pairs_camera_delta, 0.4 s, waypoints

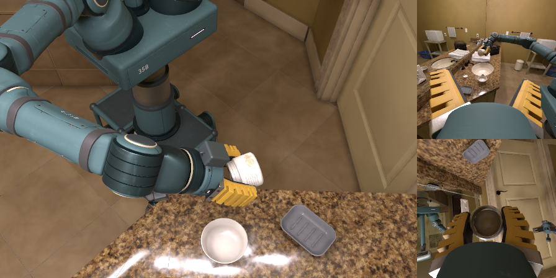R 51 61 628, 77 13 62, -31 -78 54, 49. L 300 -366 769, -55 72 -42, -83 -40 39, 87. Camera 890, 2 -57 -82

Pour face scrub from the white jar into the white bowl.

R: position x=-3 y=+120 z=+177 rotation rx=+0.1 ry=-0.3 rz=+0.0 grip=-10 | L: position x=+1 y=+0 z=+1 rotation rx=+0.0 ry=-0.1 rz=+0.0 grip=+1
